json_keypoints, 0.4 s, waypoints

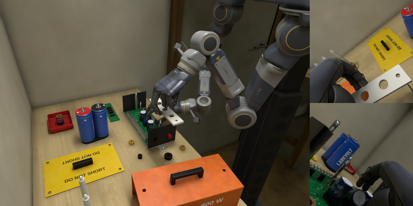R 432 -58 50, 68 -17 -72, 72 -7 69, 44, tips 15 18 125, 23 76 126, 7 77 125, -10 41 66, -22 39 60. L 431 161 242, 0 0 -100, -95 -31 0, 30, tips 14 -23 124, 24 -68 126, 6 -69 126, -10 -43 56, -22 -42 51. Base. Camera 566 731 611, -15 -84 -51, -99 16 3
{"right": {"points": [350.2, -37.6, 136.0, 408.9, -55.5, 28.1, 454.4, -59.8, 72.3], "thumb": [14.6, 17.6, 124.7], "index": [23.3, 76.0, 125.7], "middle": [6.7, 76.6, 125.5], "ring": [-9.8, 40.6, 65.6], "little": [-21.7, 39.4, 59.6]}, "left": {"points": [430.7, 161.5, 361.9, 406.9, 153.8, 241.9, 454.6, 169.1, 241.9], "thumb": [14.4, -23.3, 124.1], "index": [23.7, -68.3, 126.1], "middle": [6.0, -68.7, 125.5], "ring": [-9.9, -42.7, 56.2], "little": [-21.9, -42.0, 51.0]}, "base": [0.0, 0.0, 0.000]}

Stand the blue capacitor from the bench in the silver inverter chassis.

{"right": {"points": [355.9, -39.1, 131.8, 415.5, -57.0, 24.7, 459.3, -61.2, 67.3], "thumb": [14.7, 20.2, 124.7], "index": [23.3, 73.5, 125.7], "middle": [6.7, 74.1, 125.5], "ring": [-9.8, 40.6, 65.0], "little": [-21.5, 39.4, 59.6]}, "left": {"points": [430.3, 161.5, 362.1, 413.6, 156.1, 242.1, 447.2, 166.9, 242.1], "thumb": [16.4, -49.2, 116.2], "index": [22.3, -54.8, 122.9], "middle": [6.0, -56.2, 121.0], "ring": [-10.1, -42.5, 56.1], "little": [-21.4, -41.6, 51.3]}, "base": [0.1, 0.0, 0.000]}
